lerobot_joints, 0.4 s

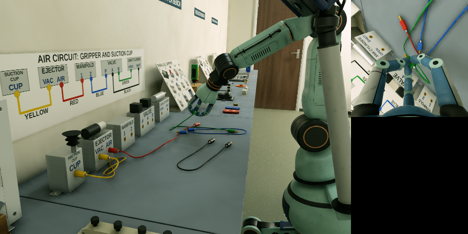R joints -7 -20 127 -45 36 -60, 429 -56 94, 52 -34 -78, -2 91 -41, 6, tips 0 -7 142, 12 3 144, -13 3 144. Torso joints 21. Base. Camera 176 1053 371, 28 -92 -26, -96 -29 0
{"j1.pos": -6.6, "j2.pos": -20.1, "j3.pos": 127.4, "j4.pos": -45.4, "j5.pos": 35.8, "j6.pos": -59.9, "grip.pos": 4, "thumb_x.pos": 0.0, "thumb_y.pos": -7.4, "thumb_z.pos": 141.8, "index_x.pos": 11.9, "index_y.pos": 3.4, "index_z.pos": 143.8, "middle_x.pos": -12.6, "middle_y.pos": 3.1, "middle_z.pos": 144.2, "t1.pos": 20.6, "forward.pos": 0.0, "left.pos": 0.0, "turn_left.pos": 0.0}

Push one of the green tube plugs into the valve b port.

{"j1.pos": 2.0, "j2.pos": -18.9, "j3.pos": 131.7, "j4.pos": -61.9, "j5.pos": 11.1, "j6.pos": -75.9, "grip.pos": 9, "thumb_x.pos": 0.0, "thumb_y.pos": 6.4, "thumb_z.pos": 132.7, "index_x.pos": -15.2, "index_y.pos": -9.4, "index_z.pos": 122.9, "middle_x.pos": 15.3, "middle_y.pos": -8.6, "middle_z.pos": 123.9, "t1.pos": 20.6, "forward.pos": 0.0, "left.pos": 0.0, "turn_left.pos": 0.0}
